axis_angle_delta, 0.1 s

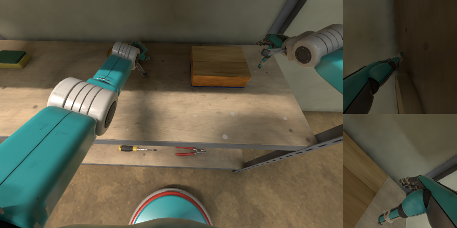R 556 -255 92, 33 10 -94, 94 -6 32, 63, tips 10 -8 81, 14 69 82, 3 70 83, -8 70 80, -19 69 68. L 623 149 15, 43 42 -79, -84 51 -19, 12, tips 45 -58 57, 20 -77 77, 4 -82 82, -13 -77 78, -28 -65 67. Head 2 60. Camera 182 1 365, 49 2 -87, 4 -100 0

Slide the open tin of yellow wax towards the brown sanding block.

right position: 0.0 0.0 0.0; thumb: 0.0 0.0 0.0
left position: -0.1 1.2 -0.3; rotation: -0.27 0.04 0.96 1.6; gripper: 1.2; thumb: 0.0 0.0 0.0; index: 0.1 0.0 0.0; middle: 0.0 0.0 0.0; ring: 0.0 0.0 0.0; little: -0.1 0.0 0.0
